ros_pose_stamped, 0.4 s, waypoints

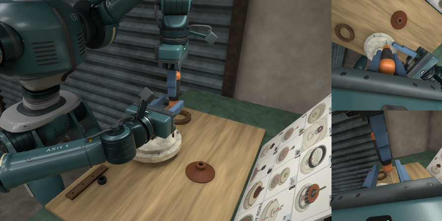R 486 23 1026, -1 100 0, 100 1 0, 44. L 486 39 1061, 0 0 -100, 26 -97 0, 29. Base. Camera 759 -464 1318, -44 75 -49, 86 51 0
right_pose: {position: {x: 0.4865, y: 0.0233, z: 1.0262}, orientation: {x: -0.499, y: -0.503, z: -0.498, w: 0.500}}
right_gripper: {position: 0.0440}
left_pose: {position: {x: 0.4865, y: 0.0387, z: 1.0607}, orientation: {x: -0.991, y: -0.131, z: -0.003, w: 0.001}}
left_gripper: {position: 0.0289}
base: {forward: 0.0000, left: 0.0000, turn_left: 0.000}

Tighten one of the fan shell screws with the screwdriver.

right_pose: {position: {x: 0.5009, y: -0.0322, z: 1.0242}, orientation: {x: -0.499, y: -0.502, z: -0.499, w: 0.500}}
left_pose: {position: {x: 0.4797, y: 0.0620, z: 1.0612}, orientation: {x: -0.922, y: -0.387, z: -0.002, w: 0.002}}
left_gripper: {position: 0.0000}
base: {forward: 0.0002, left: -0.0002, turn_left: 0.000}
